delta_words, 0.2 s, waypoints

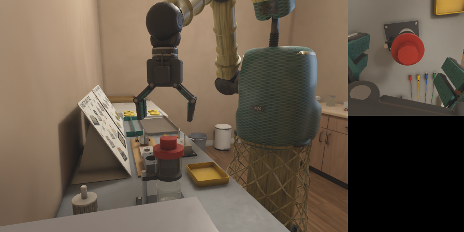R -21 123 550, 0 100 1, 99 0 -15, 112. Base. Camera 365, 0 21 98, 100 0 0

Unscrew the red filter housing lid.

R right 2 down 2 near 4 tipaway 0 close 40 B500500500
